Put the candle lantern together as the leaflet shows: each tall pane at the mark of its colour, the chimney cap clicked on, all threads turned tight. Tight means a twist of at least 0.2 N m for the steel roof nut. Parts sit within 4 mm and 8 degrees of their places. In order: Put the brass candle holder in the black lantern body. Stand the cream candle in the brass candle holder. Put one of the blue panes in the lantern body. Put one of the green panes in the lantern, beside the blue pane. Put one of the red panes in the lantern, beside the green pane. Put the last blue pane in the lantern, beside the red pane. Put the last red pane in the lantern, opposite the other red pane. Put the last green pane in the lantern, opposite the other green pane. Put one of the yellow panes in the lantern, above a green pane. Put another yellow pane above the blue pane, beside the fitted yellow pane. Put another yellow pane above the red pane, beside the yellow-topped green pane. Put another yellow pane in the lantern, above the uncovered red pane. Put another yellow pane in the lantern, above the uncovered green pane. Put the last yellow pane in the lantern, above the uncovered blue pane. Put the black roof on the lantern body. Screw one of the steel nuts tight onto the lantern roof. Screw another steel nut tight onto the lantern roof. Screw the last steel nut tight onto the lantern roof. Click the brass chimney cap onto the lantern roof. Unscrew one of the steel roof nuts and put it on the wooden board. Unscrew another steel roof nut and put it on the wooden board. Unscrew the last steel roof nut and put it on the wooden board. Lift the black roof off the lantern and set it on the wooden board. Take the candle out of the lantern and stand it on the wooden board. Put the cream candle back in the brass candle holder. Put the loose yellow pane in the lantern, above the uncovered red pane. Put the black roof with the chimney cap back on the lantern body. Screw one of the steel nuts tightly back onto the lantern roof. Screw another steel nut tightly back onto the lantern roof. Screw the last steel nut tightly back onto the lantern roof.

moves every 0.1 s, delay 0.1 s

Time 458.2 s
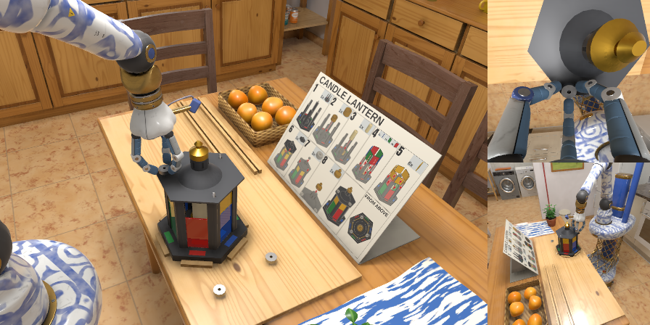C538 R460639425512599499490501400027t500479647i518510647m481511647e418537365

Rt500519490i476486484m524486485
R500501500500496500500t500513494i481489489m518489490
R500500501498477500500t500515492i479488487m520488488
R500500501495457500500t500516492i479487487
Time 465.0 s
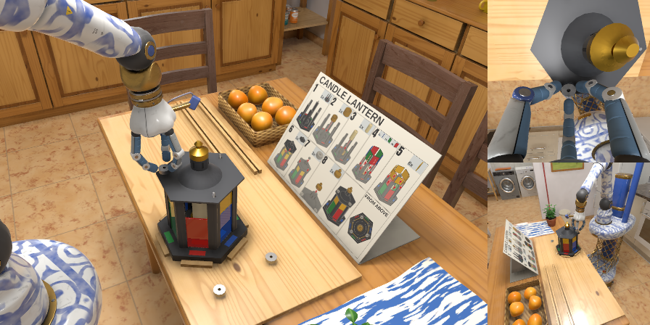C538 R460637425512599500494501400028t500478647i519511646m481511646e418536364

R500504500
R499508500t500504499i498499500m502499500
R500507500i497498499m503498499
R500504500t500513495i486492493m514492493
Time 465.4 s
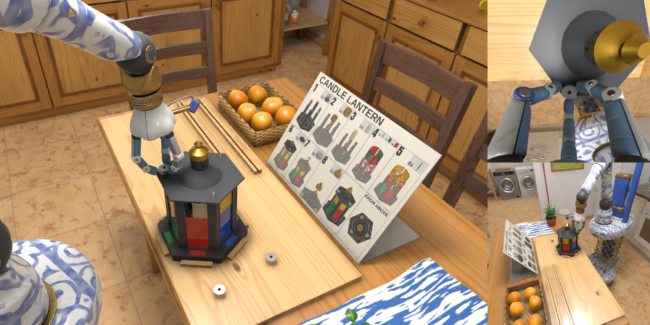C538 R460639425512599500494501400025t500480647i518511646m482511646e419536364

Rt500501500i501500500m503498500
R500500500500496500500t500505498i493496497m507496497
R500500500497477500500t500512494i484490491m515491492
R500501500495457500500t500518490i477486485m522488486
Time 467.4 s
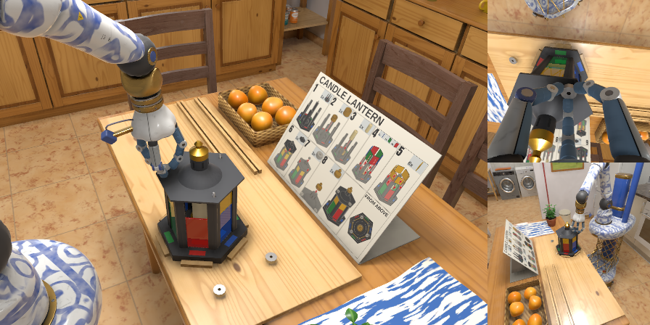C538 R460640425512599501486501599019t500483646i516508645m484508646e423537362

R499500501494447500500e506501497
R499500501494447499500
R499499501494446499500
R498499501494446500500
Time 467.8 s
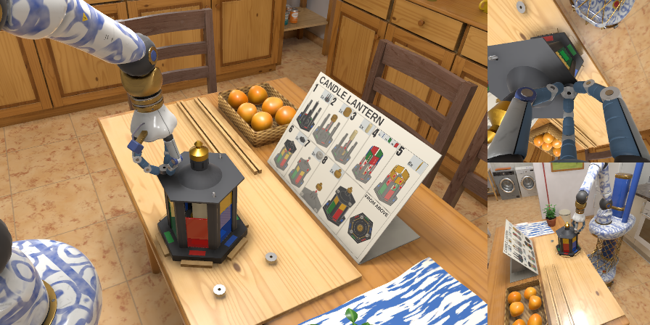C538 R461640425512599500418510557019t500482646i517507645m485508645e425537361

R499500501494447500500
R499499500494447500500
R499499500494446500500t500515492i481492490
R499499500494446500500t500512494i485494493m512496494
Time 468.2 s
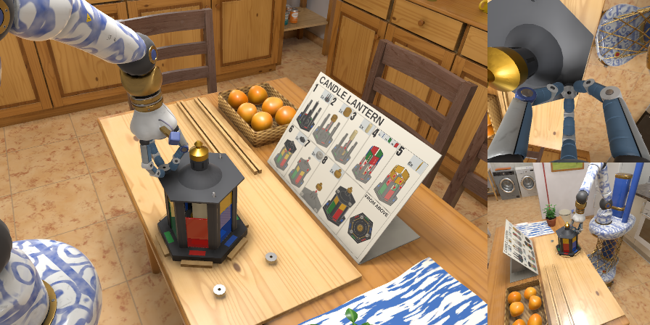C538 R460640426512599500403511478019t500483646i518507645m487509644e427537360

R499499500495447500500t500504498i494497498m504498498e509502494
R500499500495450500500t500499500i500499500m499500500
R500499500497469500500t500497500i500500499m498500500
R500499500499490500500t500497500i501500499m498500500
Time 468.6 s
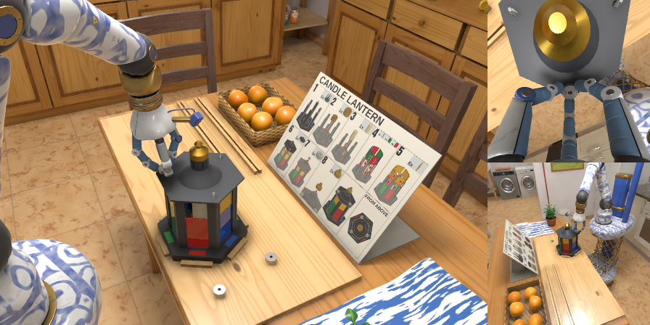C538 R460640425512599500445507417022t500482646i519508646m485510645e431538358

R500497500t500498500
R500495500500504500500
R501494500501521500500
R501494500502540500500t500498501i500501501m498501501
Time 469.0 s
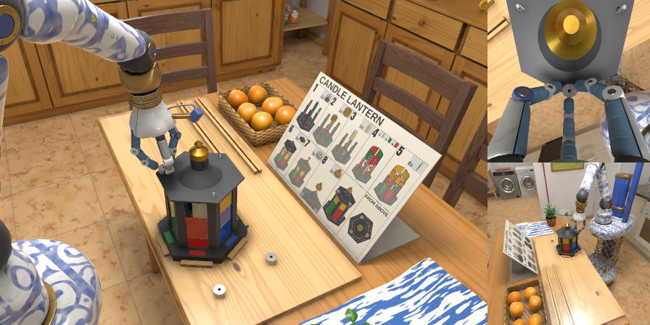C538 R460638425512599500442507419024t500480646i520508645m484510645e431538357

R500496500503549500500i500502501m497502501
R500499500504550499500t500499501i499503501m497501502
R501500500506549498500
R500500500508549498500
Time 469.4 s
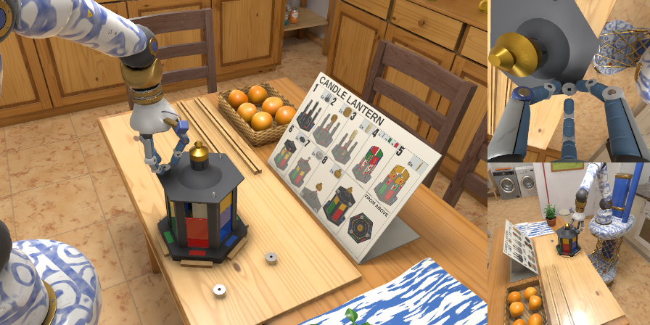C538 R460637425511599498403511478028t500478647i520510646m481511646e428538359

R500499500507550499500
R500500500506550500500
R500500500505549499500
R499500499505549499500
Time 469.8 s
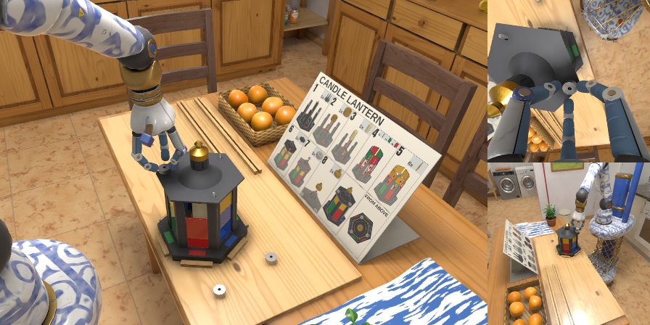C538 R460637426512599500415510552028t500478647i519511646m481511647e424537360

R500500500506549500500
R501500500506546500500
R500500500503529500500
hold
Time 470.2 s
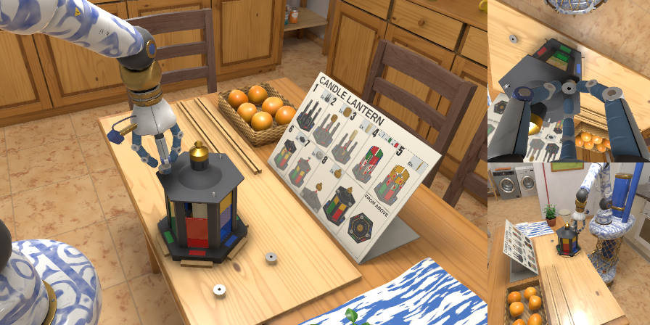C538 R460637425512599500469504595028t500478647i519511646m481511647e422536361

hold
hold
hold
R500504499
R500508498t500504500i498499500m503499500
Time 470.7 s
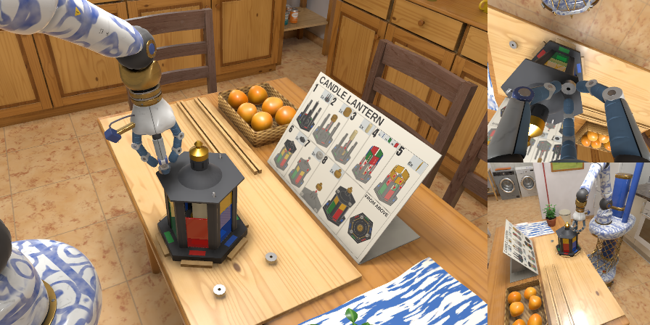C538 R460637425512599500472504596028t500478647i519511646m481511647e423536361

R500507499t500504499i497498499m504498499
R500504500t500512494i486492493m515492492
Rt500501500i498498501m501500500
R500500500500498500500t500505499i496498499m506497498
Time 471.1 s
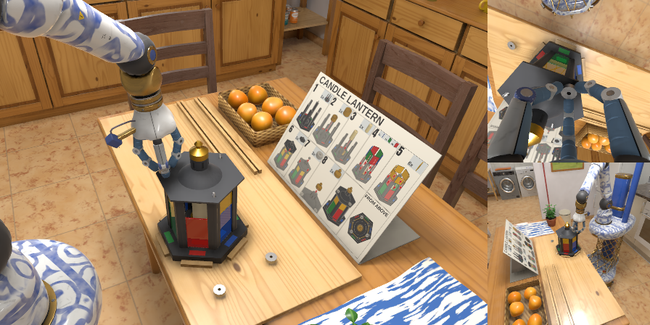C538 R460640425512599500472504596021t500482646i516509645m484509646e424537362

R501500500500488504500t500509496i490494495m511494495
R501500500499477508500t500515493i483490490m518490490e514503497
R501500500499472508500t500511495i488492493m514493493
R501500500500473505500
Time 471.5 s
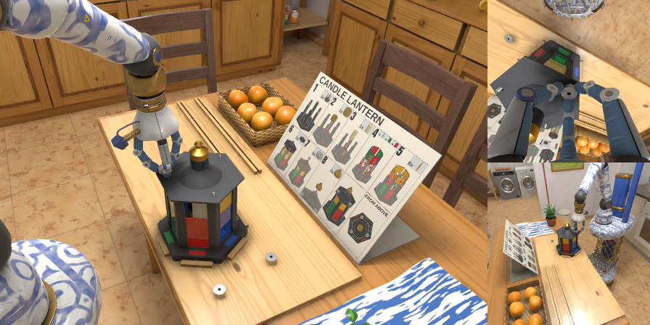C538 R460640425506600500455503589020t500483646i515509646m484508646e426537361

R500500500500483502500t500511495i487492492m514493493
R500500500500494501500
Rt500509496i490494494m511495495
R499500500t500507497i492495496m508496496
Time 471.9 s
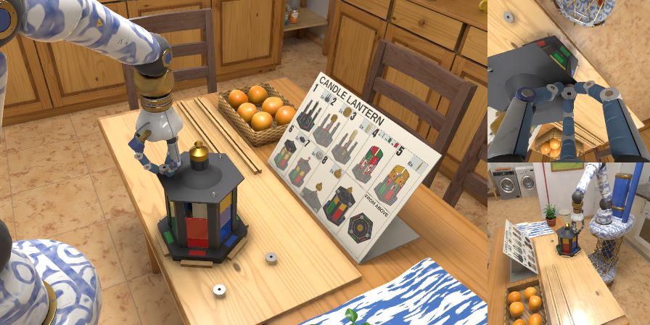C538 R461640425501600501433500574019t500483646i516509646m485508646e429538361

hold
R499497500t500508497i490494495m510495496
R499495500t500510496i488493494m512494494
R499494500t500511495i487492493m514493493
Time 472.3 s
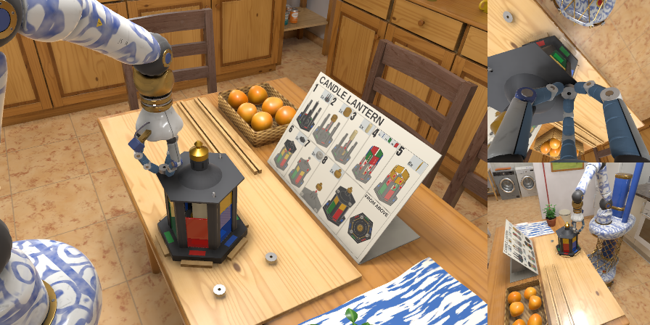C538 R461639425501600501433500574020t500482646i516509646m484509646e429538360

R500494500t500510496i489493494m512495494
R500495500i488493494m513494494
R500498500t500507497i492495496m508496496
Rt500506497m508496497
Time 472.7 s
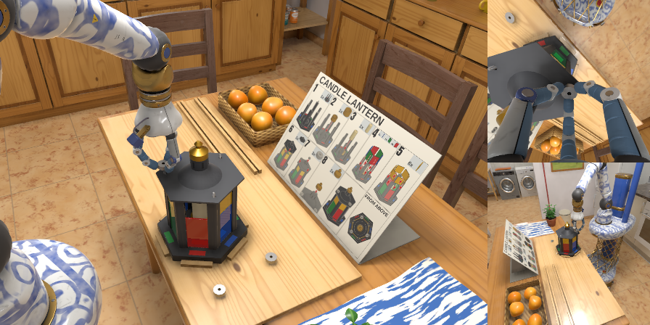C538 R460637425501600501433500574020t500483646i516509646m485509646e428538360

Ri493495496m507497497
hold
R500495500t500506498
R501488500i492495496m508496497
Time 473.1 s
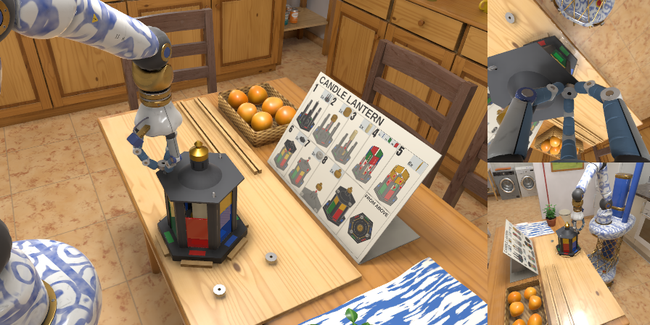C538 R460637425501600501433500574020t500483646i516509646m484509646e428538360

R502477499500502500500t500506497i491495495m508495496
R503466498500505500500
R507460495500509500500
R514458490499513500500t500508497i490494495m510495495
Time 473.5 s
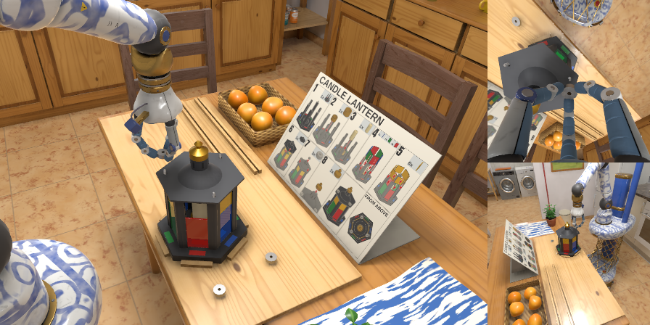C538 R461627425501600501436500577020t500483646i516509645m484509646e423536358

R523468482499516500500t500511495i486492493m514493493
R532485475500517500500t500513494i484490491m516491491
R537499471499518499500
R538505471499518499500t500510496i487492493m512493494
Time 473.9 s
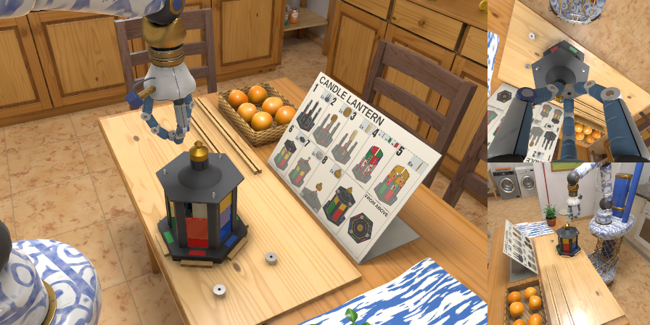C538 R471614417502600501455500589019t500483646i516509645m485509646e420535355

R535513473500517499500t500511495i486492492m513493493
R532522474500517499500t500509496i487493494m511494495
R529528476499518499500t500510495i486492492m513494493
R528530477499518499500t500511495
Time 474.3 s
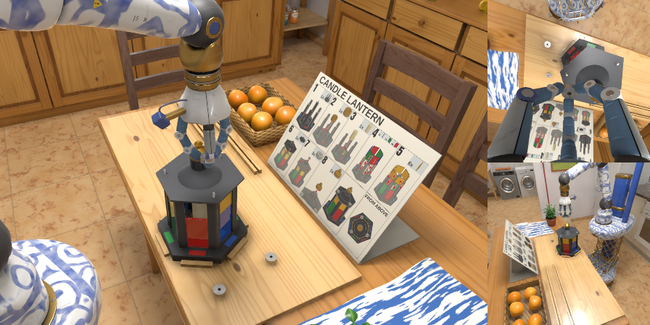C538 R487620405502600500480501598019t500483646i516509645m485508646e426536354

R527532478500517499500t500510495
R526533479500517499500i486492493e525509496
R525536480500517498500e526511496
R523540482500517498500
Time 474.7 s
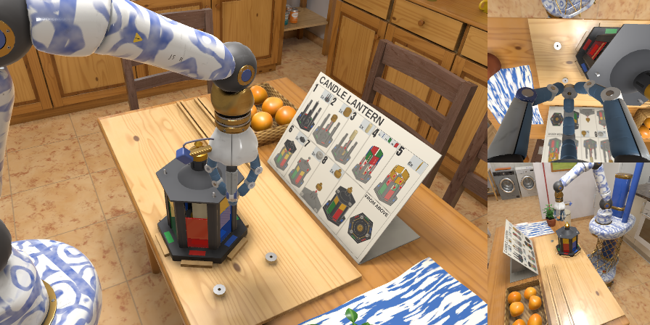C538 R499634396502600499507501600019t500483646i516509645m485509646e437540354

R516544487500515499500t500511495i485491492m513493493
R509548493500511499500
R503551496500506499500
R500552499
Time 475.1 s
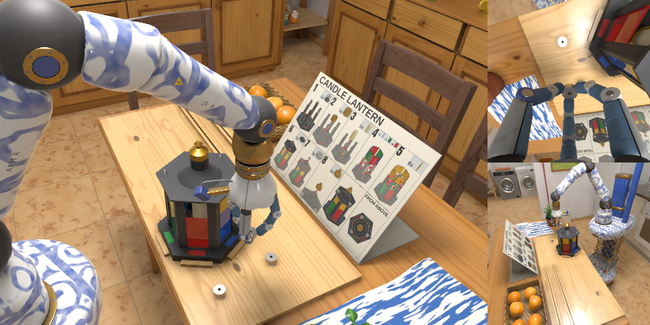C538 R507654390503600498529501596019t500483646i516509645m485509646e449546354

R499549500
R499545501
R498536501500500499500
R498524501
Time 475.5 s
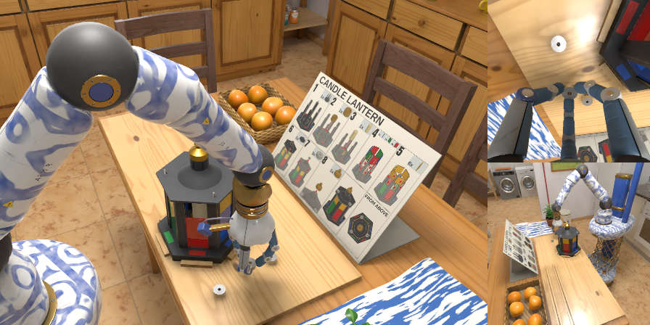C538 R508676389503600498531501595019t500483646i516509645m485509646e460555358

R499512501
R500504500
Rt500506497i489494494m508496496
hold
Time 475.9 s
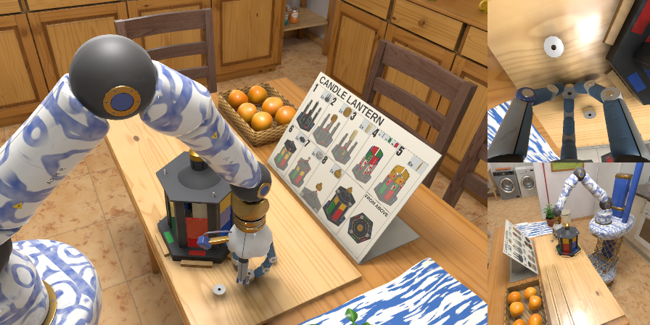C538 R508683390504600498531501595019t500483646i516509645m485509646e463558360

hold
R499501500t500508497m510495496
R499503500t500509497i488493494m511495495
R500505500t501509496i487493493m512494494
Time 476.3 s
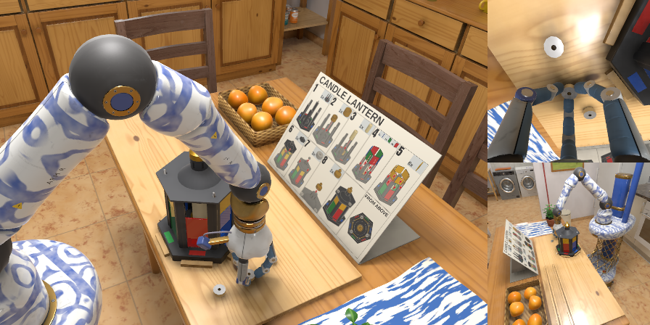C538 R508683390504600498531501595020t500483646i516509645m485509646e463558360

R500506500
R500505501t501508496i489493494m510495495
R500499500
R500499500t501509496i487492493m511495495
